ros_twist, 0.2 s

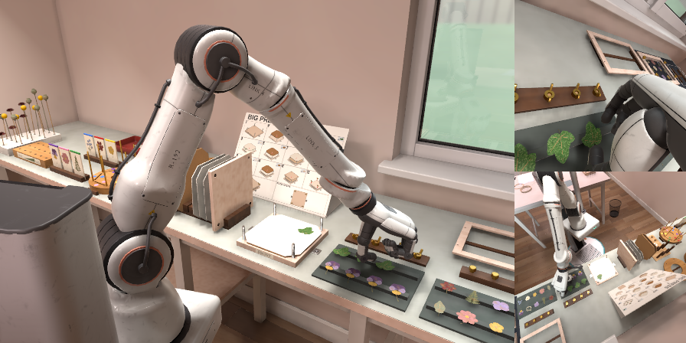R 463 -452 36, 0 -2 -100, 41 -91 2, 26, tips 23 33 155, 24 99 157, 9 62 106, -14 57 94, -31 55 84. Base. Camera -460 -382 664, 88 25 -39, 27 -96 -2

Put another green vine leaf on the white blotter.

twist: {linear: {x: 0.019, y: -0.012, z: -0.051}, angular: {x: -0.03, y: -0.01, z: -0.02}}
gripper: {position: 0.026}
thumb: {thumb_x: 0.000, thumb_y: 0.000, thumb_z: 0.000}
index: {index_x: 0.000, index_y: 0.000, index_z: 0.000}
middle: {middle_x: 0.000, middle_y: 0.000, middle_z: 0.000}
ring: {ring_x: 0.000, ring_y: 0.000, ring_z: 0.000}
little: {little_x: 0.000, little_y: 0.000, little_z: 0.000}
cmd_vel: {linear: {x: 0.000, y: 0.000}, angular: {z: 0.00}}
